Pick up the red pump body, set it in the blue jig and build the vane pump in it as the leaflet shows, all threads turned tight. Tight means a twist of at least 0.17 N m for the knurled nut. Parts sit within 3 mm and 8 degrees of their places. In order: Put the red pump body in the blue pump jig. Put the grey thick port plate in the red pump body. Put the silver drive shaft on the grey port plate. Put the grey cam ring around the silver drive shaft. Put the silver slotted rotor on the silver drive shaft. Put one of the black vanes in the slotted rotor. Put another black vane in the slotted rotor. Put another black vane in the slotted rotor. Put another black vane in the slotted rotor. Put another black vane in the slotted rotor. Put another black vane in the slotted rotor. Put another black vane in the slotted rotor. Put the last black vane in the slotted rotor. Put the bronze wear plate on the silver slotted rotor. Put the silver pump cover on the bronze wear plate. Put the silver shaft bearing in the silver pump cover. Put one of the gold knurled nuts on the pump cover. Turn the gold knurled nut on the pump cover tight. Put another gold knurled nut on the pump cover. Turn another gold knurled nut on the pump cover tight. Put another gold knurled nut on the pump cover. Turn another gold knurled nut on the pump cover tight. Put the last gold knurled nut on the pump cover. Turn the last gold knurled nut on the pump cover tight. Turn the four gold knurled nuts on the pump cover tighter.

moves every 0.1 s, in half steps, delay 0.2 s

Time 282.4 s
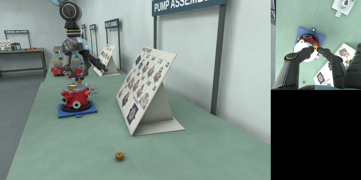C516 R438550479501600501583499555006t500483676i530626655m500512678r470626655e361394469

R497512500500606500500m500504499
R496512498500606500500t500500499m500507499
R496510498501606501500
R499508499500606503500m500507501
R501506501500606500500t500497501m500503501
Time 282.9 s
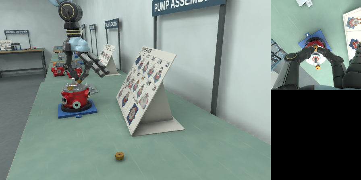C516 R438550478501600500595499468007t500484676i530626655m500514677r470626655e360395478

R501504501500606500500t500496502m500499501
R501504501500606500500t500496503m500496500
R503504500500606500500t500496504m500495500
R501504501500606500500t500497504m500492500
R500504500500606500500t500499503m500491500
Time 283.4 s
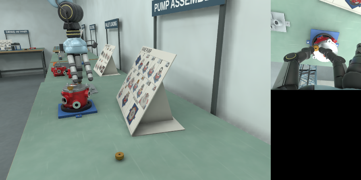C516 R438551478500600500533500406013t500483675i530626655m500519678r470626655e359398488

R500506500500606500500t500502501m500490499e492522560
R501506501500606500500t500505498m500489497
R500508503500608500500t500508494m500489495
R501508501500608500500t500506495m500491496
R501506501500604500500
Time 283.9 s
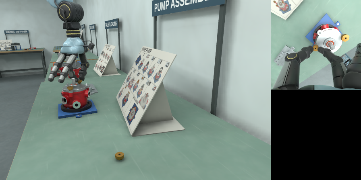C516 R438550478500600500445500416012t500480679i530626655m500516680r470626655e357402501

R501506501500572500500
R501504501500534500500t500502500m500498499
Rt500503501m500498498
Rt500504501m500497497
Rt500505501m500494497
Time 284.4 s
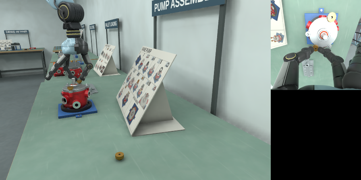C516 R438551478500600500404500471010t500482675i530626655m500516679r470626655e355407512

R500502500500486500500t500505500m500492497
R500498500500446500500t500505499m500490497
R499494499500412500500
R500494500500396500500
R501496499500396500500t500497498m500501502
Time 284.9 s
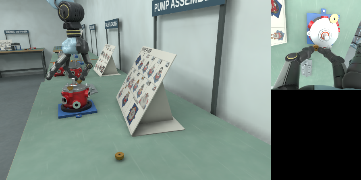C516 R438550478500600500410500457007t500484677i530626655m500515677r470626655e356406509

R503498500499396499500t500493498m500503503
R500498500499396499500t500495500m500505503
R500500500500396500500t500498500m500507502
R500502500499398501500t500501501m500508502
R503502500500398500500m500509501
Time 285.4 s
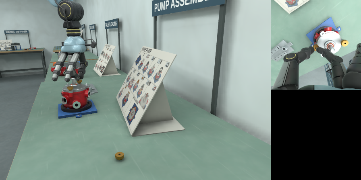C516 R438549478500600500480500402007t500482675i530626655m500512678r470626655e356399495

R500500500500398500500m500502500
R499498499500396500500m500497499
R500498500500398500500m500495499
R500500500500400500500
R500500500500400500500
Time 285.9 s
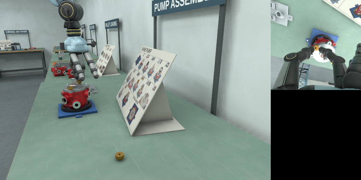C516 R438549478500600500566500425013t500483676i530626655m500519679r470626655e358396484

R500500500500400500500
R500500500500402500500e506496473
R500500500500402500500m500499500
R500500500500402500500
R500500500500402500500
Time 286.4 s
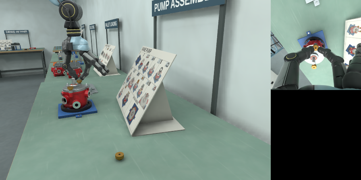C516 R438549478500600500600500504009t500483676i530626655m500515678r470626655e360395475

R500500500500402500500
R500500500500400500500
R500500500499400499500
R499500499499402499500
R500500500500402500500
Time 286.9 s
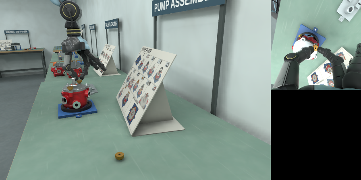C516 R438549479500600500561500579008t500483676i530626655m500515678r470626655e361394467

R500500500499402501500
R501500499500402500500
R500502500500400500500
R499504499500400500500
R500506500500410500500
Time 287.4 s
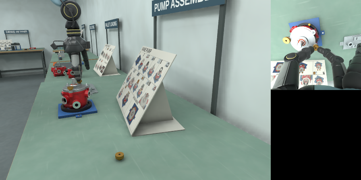C516 R438549479500600500478500597008t500483676i530626655m500515678r470626655e363394459

R500508500500472500500
R499510499500546500500
R500510500500592500500
R500510500500602500500e498502542
R501510499500604500500t500501500m500501501
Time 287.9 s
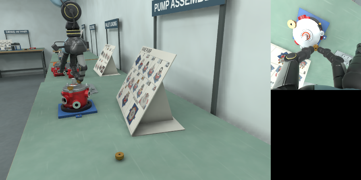C516 R438550479500600500440500580008t500483676i530626655m500514678r470626655e364394455

R501510499500604500500m500502502
R501508499500604500500t500502500m500503503
R500508497501602501500
R500510500501602501500m500502503
R500510500499602501500
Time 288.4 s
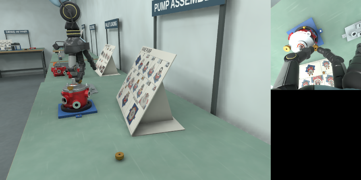C516 R438550479500600500525500597008t500483676i530626655m500514677r470626655e363394464

R499510499499602501500
R499510499500602500500
R499510499501604501500
R499510499501606501500
R499510499500606503500
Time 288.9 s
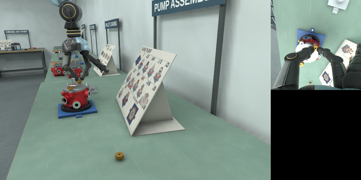C516 R438550479501600500590499543007t500483676i530626655m500513678r470626655e361394472

R497510500499606501500
R499510501499606501500
R499510501501606501500e497514551
R499512499501606501500e497516551
R497510500501606501500t500499499m500502499e499516549
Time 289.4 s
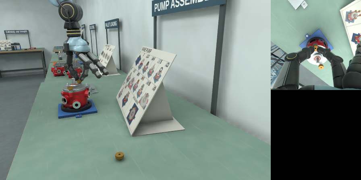C516 R438550478501600500589499455006t500484676i530626655m500514678r470626655e359396480

R499510501501606501500t500498499m500504499
R499510501501606501500m500504499
R499508501501608501500t500497500m500504500
R499506501500608500500t500497502m500504503
R500504500500606500500m500499502
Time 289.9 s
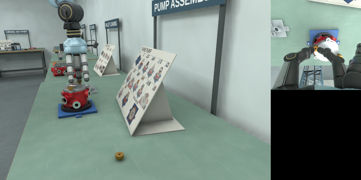C516 R438551478500600500519500402008t500483675i530626655m500515676r470626655e358399492

R497504500500606500500t500502501m500498502
R497506500501606501500t500505500m500495501
R499504501501606501500t500507499m500494501
R500506503501606501500t500509498m500492500
R500506503500582500500t500510496m500491498
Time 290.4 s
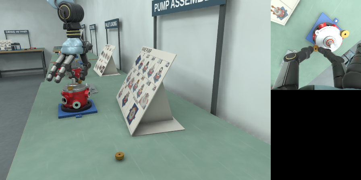C516 R438551478500600500433500426012t500481677i530626655m500516679r470626655e356404505

R500506503500542500500t500511495m500490496
hold
hold
Rt500493503m500500499
R501506501500492500500t500488504m500500498
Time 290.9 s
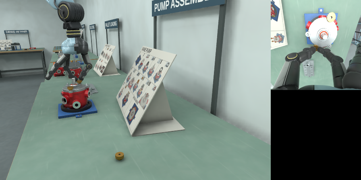C516 R438550478500600500404500471003t500488674i530626655m500515679r470626655e356408513

R501500501500454500500t500483506
R501494501500416500500t500479506m500498497
R501494501500398500500t500478506m500499499
R501494499499396499500t500497501m500500501
R500496500499396499500t500509498m500500502e503478452
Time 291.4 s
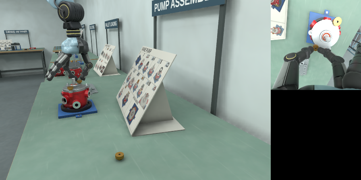C516 R438550478499600500417500444014t500477678i530626655m500514677r470626655e356405508

R500498500500396500500t500514496
R500500500500398500500
R501500499500398500500t500507498
R500500500500398500500
R501500501500396500500
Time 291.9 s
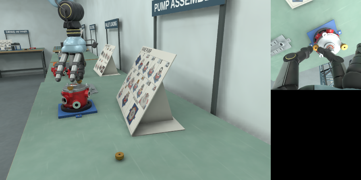C516 R438549478500600500495500400011t500480677i530626655m500515678r470626655e357399495

R500500500500396500500
R499500499500398500500
R500498500500398500500
R500500500499398499500
R500500500499398499500
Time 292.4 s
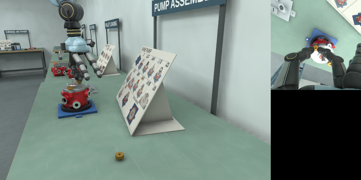C516 R438550478500600500576500435008t500483676i530626655m500514678r470626655e359396484

R499500501500400500500
R500498500500402500500
R500500500500402500500
R500500500500400500500
R500500500499400501500
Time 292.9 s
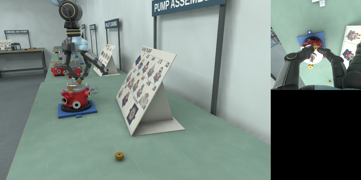C516 R438549479500600500598500519008t500483676i530626655m500514678r470626655e360395474

R501500499499402501500e506498476
R500500500500402500500
R499500499500402500500
R499500499500402500500
R500500500500402500500
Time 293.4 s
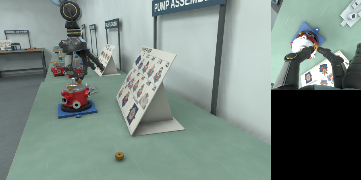C516 R438549479500600500547500588008t500483676i530626655m500514678r470626655e361394467

R500500500500400500500
R500502500500400500500
R500504500500402500500
R500506500500406500500
R500508500500464500500
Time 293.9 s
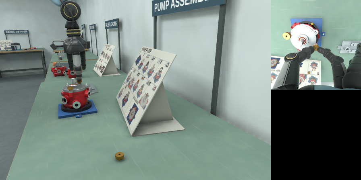C516 R438549479500600500462500593008t500483676i530626655m500514678r470626655e363394459

R499510499500540500500
R500510500500590500500
R500508500500602500500t500500499
R501508499500602500500m500501501e496502541
R500508500500602500500
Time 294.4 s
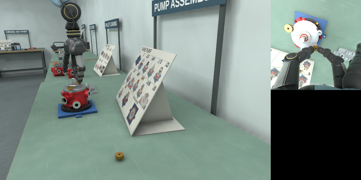C516 R438550479500600500454500589008t500483676i530626655m500514678r470626655e364394458

R500508500500604500500m500501502
R500508497500604500500
R500508497501602501500
R500508500501602501500t500500501m500500501
R500508500500604500500t500501501m500501500
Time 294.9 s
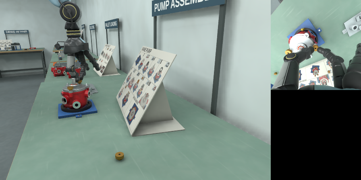C516 R438550479500600500539500592008t500483675i530626655m500514678r470626655e362394466

R499508499499606501500m500502501
R499508499499606501500t500502501m500503501
R500508500501606501500t500502501m500503502
R500508500500606500500
R500508500500606500500e496510547
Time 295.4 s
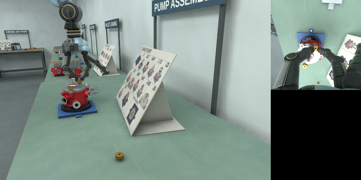C516 R438550478500600500596500527008t500483676i530626655m500515678r470626655e361395474

R500508500500608500500e496512549
R500508500500608500500e497512548
R500508500500606500500e499514547
R500508500500606500500e497516548
R500508500500606500500e496518549
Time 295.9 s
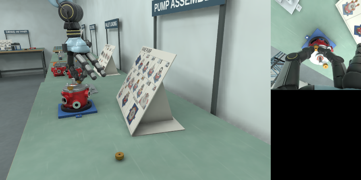C516 R438550478500600500579500439008t500484677i530626655m500515678r470626655e359397484

R500510500500606500500e497518551
R500508500500606500500e497520554
R500508500500606500500e497522556
R500508500500606500500e497526556
R500508500500608500500e497528559
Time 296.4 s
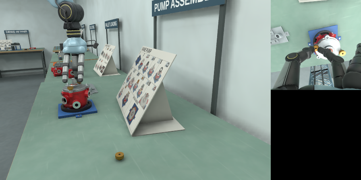C516 R438550478500600500501500400008t500484677i530626655m500515678r470626655e357400496

R500508500501608499500e497530559
R500508500501606499500e497534562
R500508500500606500500t500499499m500499500
R500508500501580501500t500498498m500498500
R500508500500542500500t500497497
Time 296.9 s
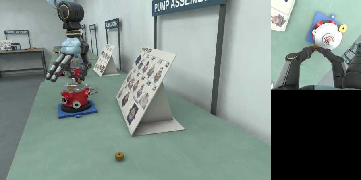C516 R438550478500600500421500439008t500484677i530626655m500515678r470626655e356406510

Rt500497497m500498500
R501506501
Rt500499499m500499501
R503504503500492500500t500501501m500500502
R503498503500454500500t500502502m500501502
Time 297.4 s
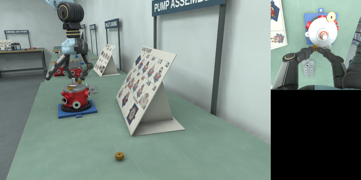C516 R438551478500600500404500471009t500481674i530626655m500514677r470626655e355410516

R503494500500416500500m500501502
R501494499501398499500m500502502
R501496499501396499500t500501501
R501496501499396499500m500501500
R501498501499396499500m500499498
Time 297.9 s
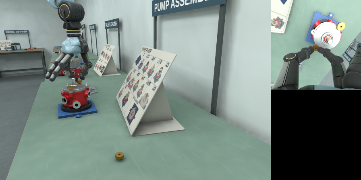C516 R438550478499600500429499430009t500483675i530626655m500515679r470626655e356405508

R500498500500396500500
R500500497500398500500
R501500499500398500500
R500500500500398500500
R501498501500396500500
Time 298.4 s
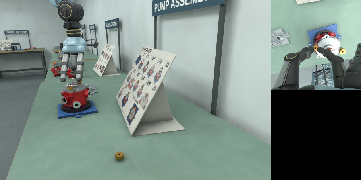C516 R438550478500600500513500401008t500483676i530626655m500515678r470626655e357399494

R500500500500396500500
R500500500500398500500
R499500499500398500500e503492468
R499500499499398499500
R499500501499400499500
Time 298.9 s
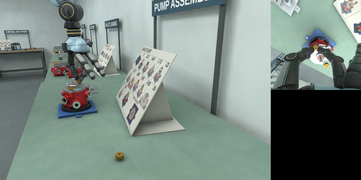C516 R438550479500600500587500450008t500483676i530626655m500515678r470626655e359396482

R500500500500402500500
R501500499500402500500
R501500499500402500500
R500500500500402500500
R500500500499400501500
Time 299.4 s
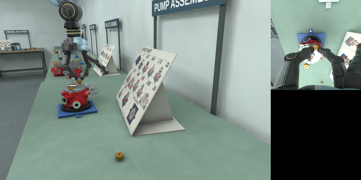C516 R438550478500600500593500536008t500483676i530626655m500515678r470626655e360395474

R500500500499400501500
R500500500500402500500
R499500499500402500500
R499500499500402500500
R499500501500402500500
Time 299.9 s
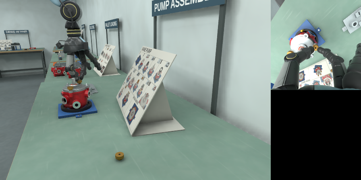C516 R438550479500600500531500595008t500483676i530626655m500515678r470626655e362394466

R500500500500402500500
R500504500500400500500
R500506500500406500500
R500508500500464500500e506502497
R500508500500540500500
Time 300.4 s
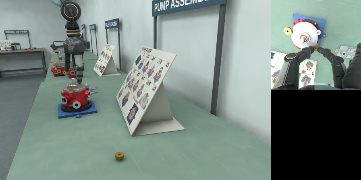C516 R438550479500600500447500585008t500483676i530626655m500515678r470626655e364394458

R500508500500588500500
R500508500500602500500m500499501
R500508500500602500500
R500508500500602500500t500501500m500498502
R500508500500602500500
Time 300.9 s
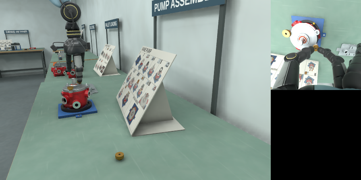C516 R438551479500600500470500595009t500483676i530626655m500515678r470626655e364394461

R501508499500604500500
R500508497501604501500
R499508499501602501500
R499508499500602500500
R499508499500604500500t500501500m500501499
